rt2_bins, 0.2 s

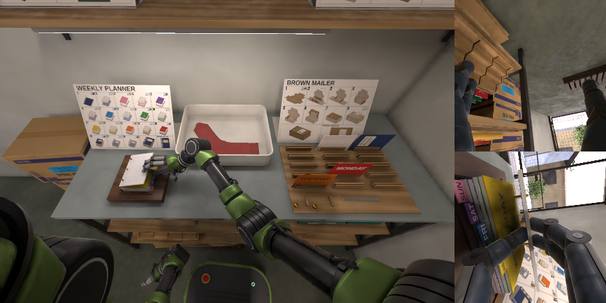R 463 367 894, -24 97 -9, 4 10 99, 0, tips 0 -9 144, 12 5 146, -12 6 146. L 159 366 460, 9 49 -87, -89 44 16, 126, tips 0 75 145, 12 -74 147, -12 -74 147. Base. Head 6 53. Camera 106 9 1522, 60 6 -80, 10 -100 0

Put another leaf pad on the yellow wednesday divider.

0 129 122 131 128 128 128 255 128 117 134 128 141 135 128 138 133 128 128 128 128 128 128 0 128 128 128 128 128 128 128 128 128 128 128 128 128 128
